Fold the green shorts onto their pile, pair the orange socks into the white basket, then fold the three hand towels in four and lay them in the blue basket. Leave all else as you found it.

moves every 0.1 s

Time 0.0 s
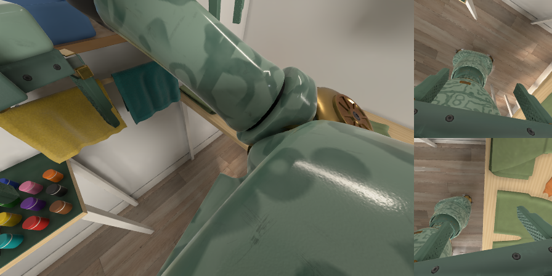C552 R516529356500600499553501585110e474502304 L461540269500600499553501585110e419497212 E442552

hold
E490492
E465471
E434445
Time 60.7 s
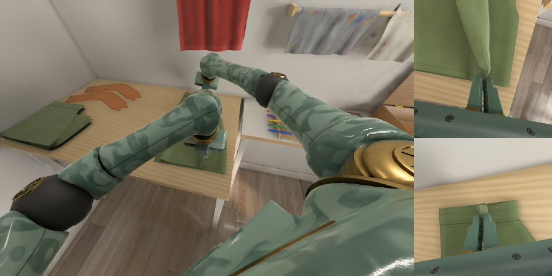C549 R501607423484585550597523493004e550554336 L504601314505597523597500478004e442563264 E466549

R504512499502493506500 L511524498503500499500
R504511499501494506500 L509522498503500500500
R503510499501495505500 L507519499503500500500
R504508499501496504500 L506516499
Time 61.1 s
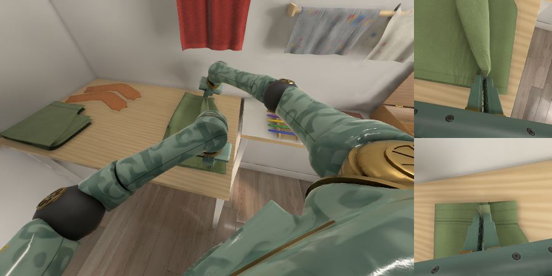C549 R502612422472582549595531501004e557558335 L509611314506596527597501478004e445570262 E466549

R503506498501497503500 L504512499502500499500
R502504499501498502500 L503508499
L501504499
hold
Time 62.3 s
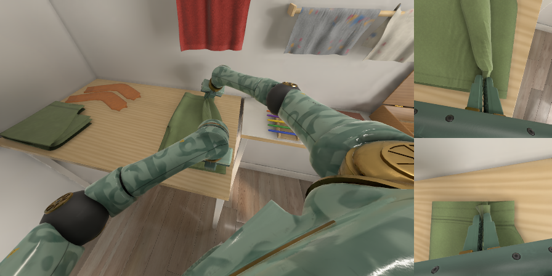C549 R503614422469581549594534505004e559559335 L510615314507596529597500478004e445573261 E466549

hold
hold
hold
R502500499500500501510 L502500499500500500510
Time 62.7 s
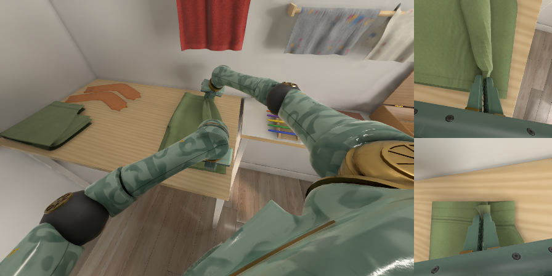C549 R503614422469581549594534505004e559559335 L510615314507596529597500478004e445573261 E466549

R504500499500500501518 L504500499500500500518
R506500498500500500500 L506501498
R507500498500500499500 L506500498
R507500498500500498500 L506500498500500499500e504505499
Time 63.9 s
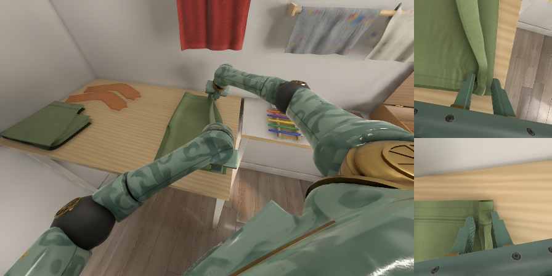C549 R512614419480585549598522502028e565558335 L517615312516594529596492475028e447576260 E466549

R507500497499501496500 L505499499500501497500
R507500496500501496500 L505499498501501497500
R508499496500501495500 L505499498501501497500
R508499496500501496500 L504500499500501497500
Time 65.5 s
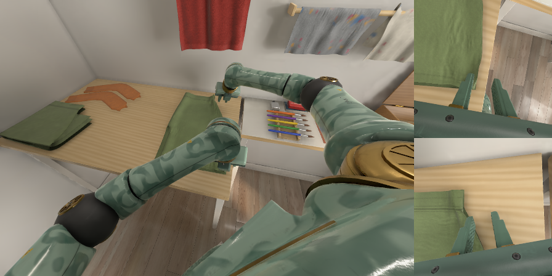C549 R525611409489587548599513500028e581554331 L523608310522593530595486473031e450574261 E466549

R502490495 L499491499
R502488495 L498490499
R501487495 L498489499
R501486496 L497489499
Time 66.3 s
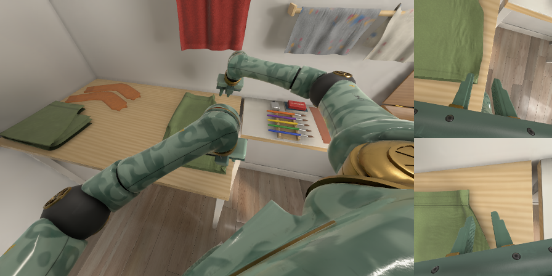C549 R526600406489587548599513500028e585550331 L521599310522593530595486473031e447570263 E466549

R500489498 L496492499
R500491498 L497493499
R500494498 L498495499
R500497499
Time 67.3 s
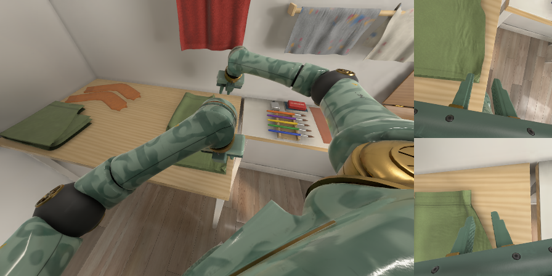C549 R526597405489587548599513500028e585549330 L519597310522593530595486474031e445568263 E466549

L493496506501496496500e496507497
L489495508501494495500e493507496
L484494510500492494500e491508495
L479494513500490493500e489510494
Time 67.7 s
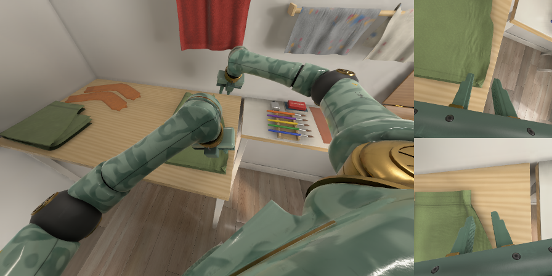C549 R526597405489587548599513500028e586549331 L514594313526591532596479482031e443571261 E466549

L474493516501488492500e487511492
L468492517501485492500e486512490
L462493518501483491500e484514489
L454494519501481490500e482517486
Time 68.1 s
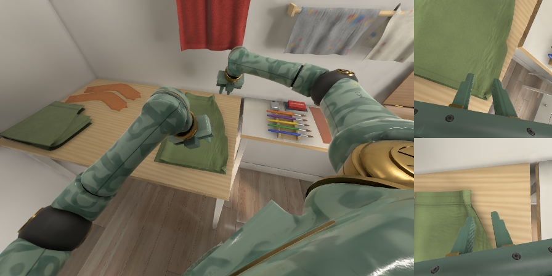C549 R526597405489587548599513500028e585549331 L498591322530586540593465506031e436576257 E466549

L444496519501479490500e480518483
L436498517502476490500e479518480
L426501513502474490500e478520477
L415504508501472491500e477520473
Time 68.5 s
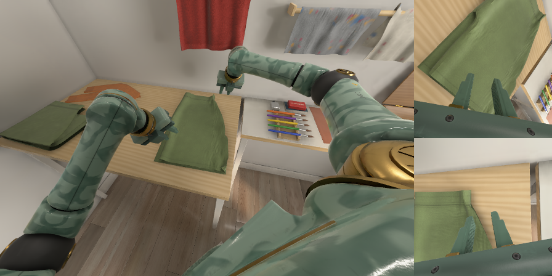C549 R526597405489587548599513500028e586549331 L469590329526581552579451537031e427584249 E466549

L406507502501469492500e477520470
L397509493502467493500e477520466
L389511481502465494500e477519462
L387508472502465496500e479516462
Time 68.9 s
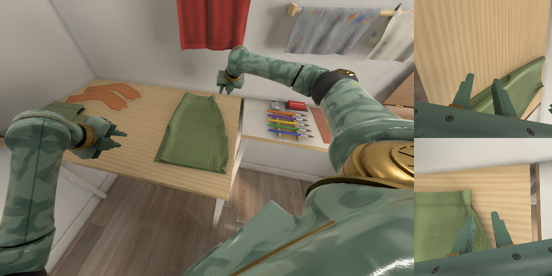C549 R526597405489587548599513500028e586549330 L423594325506578563546442568031e417593234 E466549

L403491473504473500500e489509476
L430467483507486505500e502502498
L454451492509497507500e513496517
L463451492509501508500e518494526
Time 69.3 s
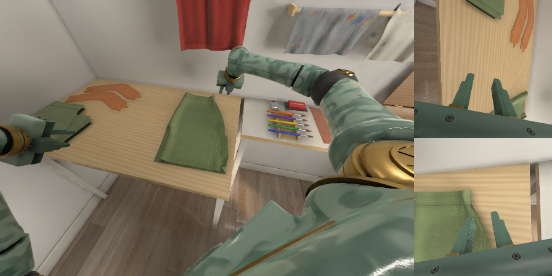C549 R526597405489587548599513500028e585549331 L394580318490570571537436568031e416594231 E466549

L465459486508501507500e520493527
L466470481506501505500e522491526
L470482477504502504500e523489526
L475495475503503503500e525489525
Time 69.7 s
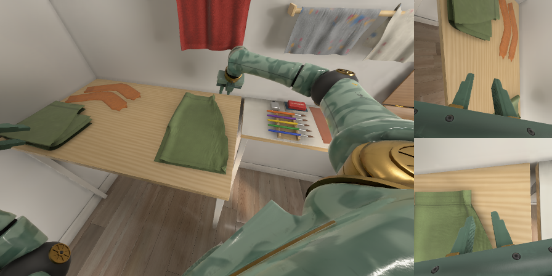C549 R526597405489587548599513500028e586549331 L379569308487563577542434562031e425591242 E466549

L481508475501504501500e526489524
L487520474499504498500e527487523
L479528467495493492500e519483520
L461526456490473483500e502478516
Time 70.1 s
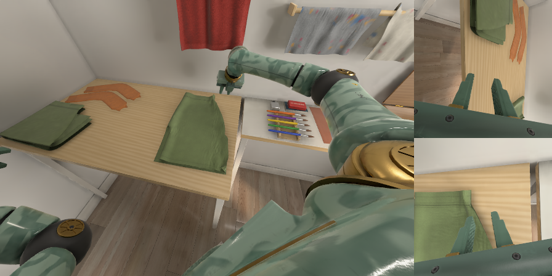C549 R526597405489587548599513500028e585549330 L368579294487567573531433567031e434585251 E466549

L450519446487458477500e487475512
L452514441487452475500e481474509
L462513438487451475500e481474507
L472512436488452476500e481473506
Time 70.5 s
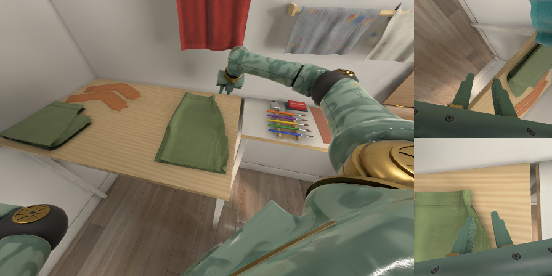C549 R526597405489587548599513500028e586549330 L349586268475586545454448573031e427574255 E466549

L483510438488454477500e483473505
L490504443488456480500e484471504
L493493450489459485500e486469504
L494483456489463490500e488466504
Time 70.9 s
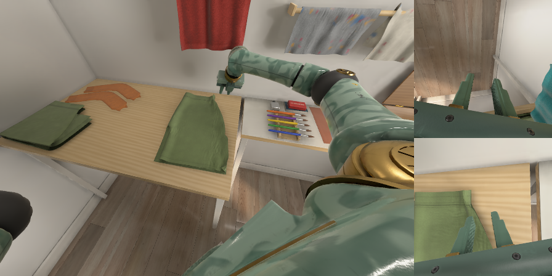C549 R526597405489587548599513500028e586549331 L344587244481597517408476532031e420562257 E466549

L496479459489467493500e489465503
L498476459489469494500e490465501
L501476459488471495500e491465500
L503475460487473496500e493465499
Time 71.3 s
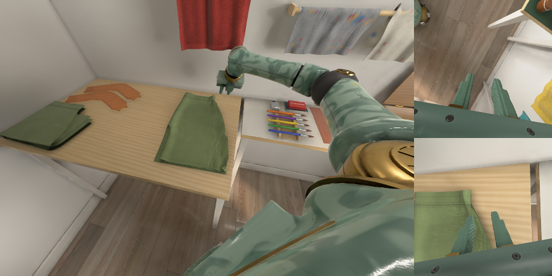C549 R526597405489587548599513500028e586549331 L344579226489599494401488490031e415547257 E466549

L505478465488478496500e495466498
L507490475492488496500e500465499
L509506490496500495500e506466501
L510516502498509495500e510467502
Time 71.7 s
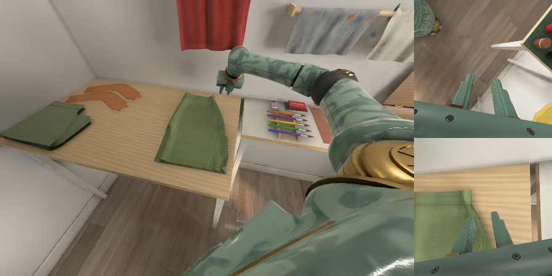C549 R526597405489587548599513500028e586549331 L348579218498599483402495479031e414533257 E466549

L510518509498514495500e512469502
L510517513498517495500e512469500
L510515516498520496500e514472500
L510512517498521497500e513475499
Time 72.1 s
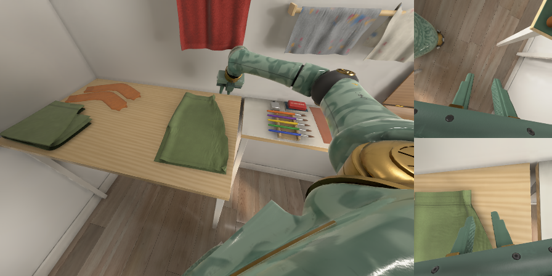C549 R526596405489587548599513500028e586549331 L353587223501598480400502506031e419520257 E466549

L509510520497522498500e514476499
Re500500500 L508507521497523499500e513477498
L507505523498523500500e514478497
L506502524499522501500e511480496
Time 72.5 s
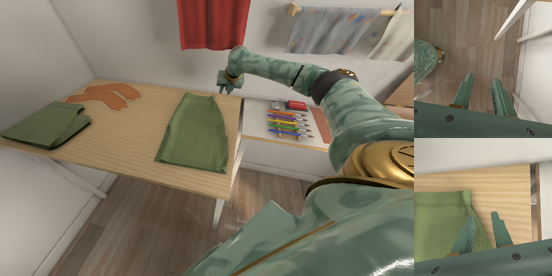C549 R526597405489587548599513500028e586549330 L356590231496597477406504535031e425510256 E466549

L506502524499522501500e511484497
L505500524499521502500e510484496
L504499523499519502500e509486496
L504497523500518503500e509488497
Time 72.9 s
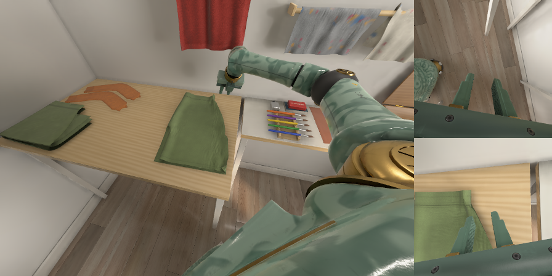C549 R526597405489587548599513500028e586549331 L358591243485596478424503565031e429503254 E466549

L504497521500516503500e509489497
L504497518500514502500e507491497
L503497516500512502500e505493497
L503498513500509502500e505494498
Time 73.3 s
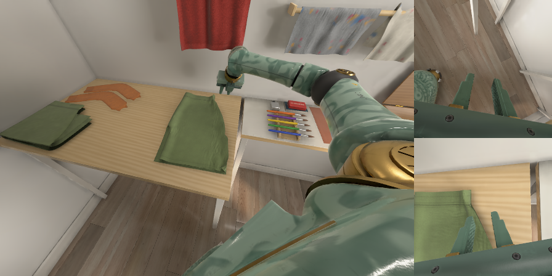C549 R526597405489587548599513500028e586549330 L359589251478596482439501579031e433499253 E466549

L502498509500507501500e504495498
L501498505500504501500
L501499503
hold
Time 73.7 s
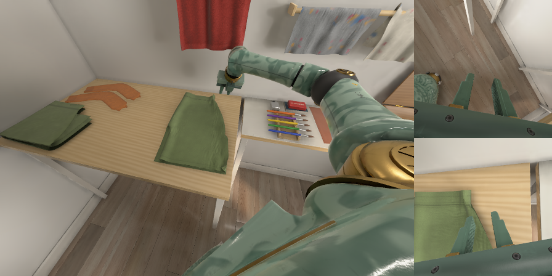C549 R526597405489587548599513500028e586549330 L360589253476595483443500582031e434498253 E466549

L500499499501500500500
hold
hold
R500499498501498500503
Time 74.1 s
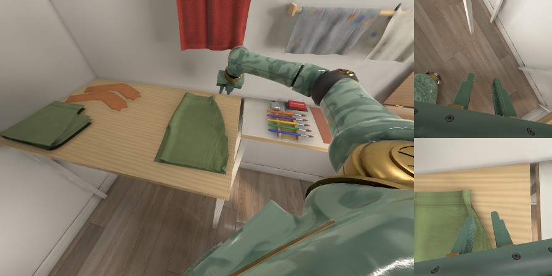C549 R526597405488587548599513500028e586549330 L360589253476596483443500582031e434498253 E466549

R500500495501496500500
R499500492500494500500
R498500490500492499500 L500500499500500500503
R497500487501489499500 L500500500
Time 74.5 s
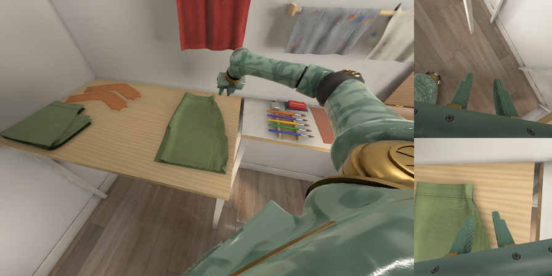C549 R526597402484587548599512511031e588549329 L360589253476596483443500582034e434498253 E466549

R496500485501487499505
R496500484501486499500
R496500483501485499500 L500499499500500500504
R497501482501485499500
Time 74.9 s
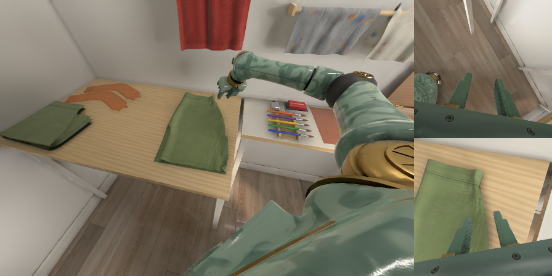C549 R524597396477586545595510529036e593549327 L360589253476596483443500582038e434498253 E466549

R497501481501485499504
R496501481501485499500
R496500482501484499500 L501500500500500500504
R496500482501484499500
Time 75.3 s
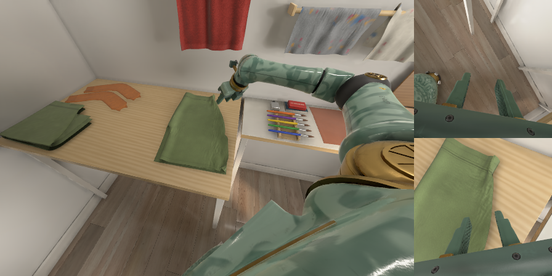C549 R522597387467586540584508554040e598548324 L360589254476596483443500582042e434498253 E466549

R496501482501485499504
R497501481501485498500 L500499499
R497500481501485498500 L500499499500500500505
R497500482501485499500
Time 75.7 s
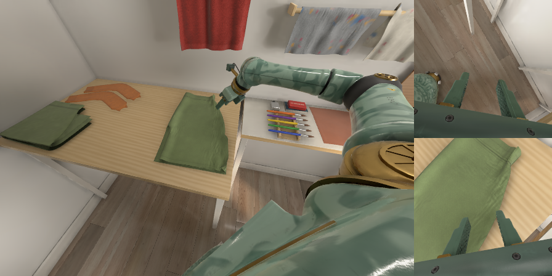C549 R520598379460586533570505571044e602548321 L360589253476596483443500582047e434498253 E466549

R497501481501484499505
R497501481501484499500
R496501481501485499500 L500500500500500500504
R496501481501485499500
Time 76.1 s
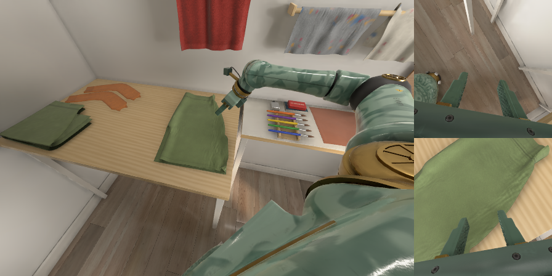C549 R519598371455586524551503586049e604547320 L360589254476596483443500582051e434498253 E466549

R497501482501485499504
R498501482500486499500
R498500483500487498500 L500499499500500500503
R498500486501488499500
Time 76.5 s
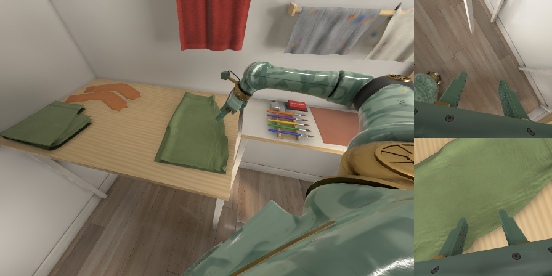C549 R518599363452587515532501595053e605547318 L360589253476596483443500582054e434498253 E466549

R498500489501490499500
R499500491500493499500
R499500493500495500500
hold
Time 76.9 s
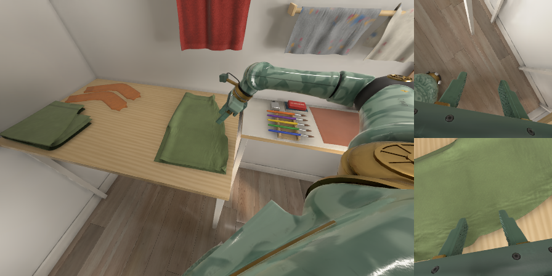C549 R517599360451587511523500597053e606547318 L360589253476596483443500582054e434498253 E466549

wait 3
R499499499 B500500499
R497499499500499500500 B500500498
R496499499 B500499496
R494500499500499500500e497498503 B501499495
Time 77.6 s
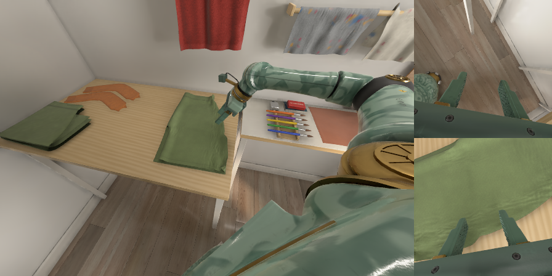C549 R516599360451587511522500598053e605547319 L360589253476596483443500582054e434498253 E466549

R494500498 L501499500 B501499494
R492499498500499500500 B501499493
R491499497500498500500 B501499492
R490499498500498500500 B501499491
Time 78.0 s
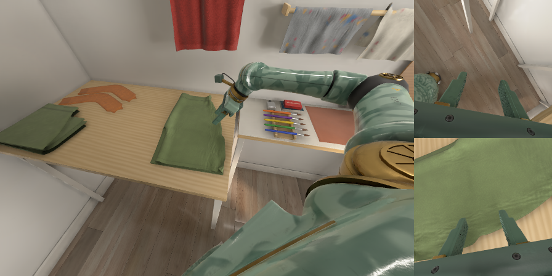C549 R513599359451587510520500598053e603547321 L360589253476596483443500582054e434498253 E466549

R488499497500498500500 B501498490
R487499497501498500500 B501498489
R486499496501497500500 B502498488
R485499496500497500500 B502498487
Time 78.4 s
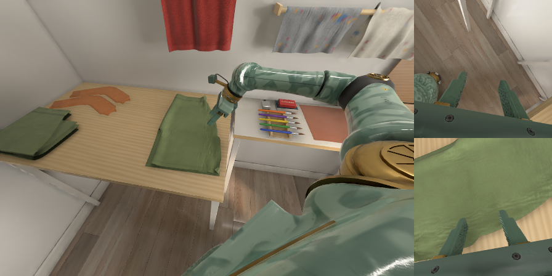C549 R507599358451587508516500599053e599548323 L360589253476596483443500582054e434498253 E466549

R483500496500497500500 B502498486
R483500495500497500500 B501497485
R482499494500497500500 B502497484
R481499493500497500500 B502497483
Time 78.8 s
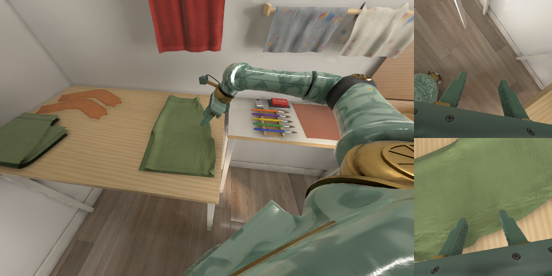C549 R499599356451587506512500599053e593550327 L360589254476596483443500582054e434498253 E466549

R480500493500496500500 B502497482
R479500493500496500500 B502497481
R479499492500496500500 B502497480
R477499491500496500500 B502497480
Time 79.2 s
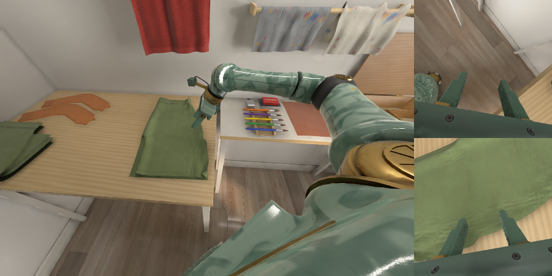C549 R490599353451587503506500600053e586552330 L360589253476596483443500582054e434498253 E466549

R477499491500496500500 B503497480
R477499490500496500500 B503496479
R476499489500496501500 B503496478
R477499489500495501500 B502496477
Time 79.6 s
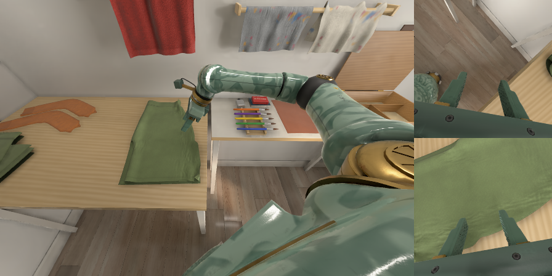C549 R481599349451587500500500600053e578553333 L360589253476596483443500582054e434498254 E466549

R476499488501495500500 B502496477
R475499487501495500500 B503496477
R475499487500495500500e476498505 B503497476
R475500487500495500500 B503496475
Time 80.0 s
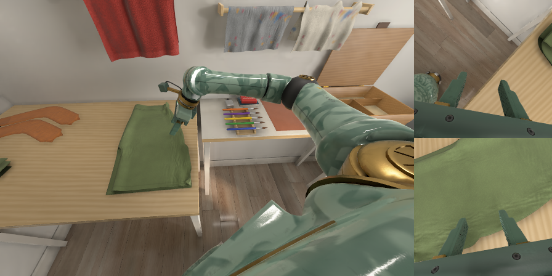C549 R469599344451587496492500600053e567554335 L360589253476596483443500582054e434498253 E466549

R475499485500495500500 B503496476
R476499485500495500500 B503496476
R475499484500495500500 B503496475
R475499484500495501500 B503496475
